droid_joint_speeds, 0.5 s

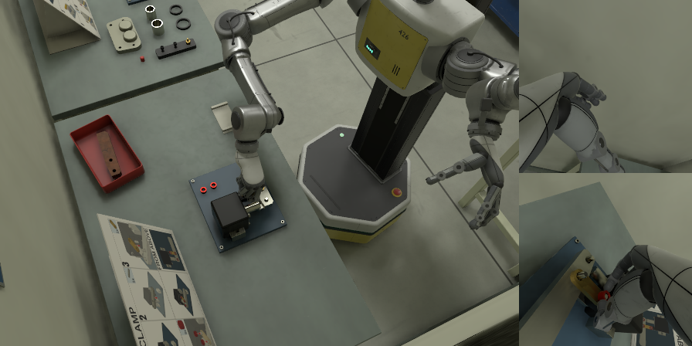R joints 68 31 -69 97 54 -52 -2, 689 65 80, 35 -7 -94, 19 98 0, 7, tips 17 35 122, 18 68 123, 7 49 68, -11 46 60. L joints 91 122 -56 136 -112 91 -23, 448 479 442, 89 2 -45, 10 -98 15, 104, tips 9 10 133, 25 -112 135, 6 -113 135, -11 -113 131. Torso joints 717. Base. Camera 1030 559 1282, -30 -38 -87, -81 59 3

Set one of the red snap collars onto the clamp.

[0.02, 0.00, 0.01, 0.01, 0.02, -0.01, 0.00, 0.90, -0.001, -0.004, 0.000, 0.000, 0.005, 0.000, 0.000, 0.000, 0.000, 0.000, 0.000, 0.000, 0.00, 0.00, 0.00, 0.00, 0.00, 0.00, 0.00, 0.00, 0.000, 0.000, 0.000, 0.000, 0.000, 0.000, 0.000, 0.000, 0.000, 0.000, 0.000, 0.000, 0.000, 0.000, 0.000, 0.000]
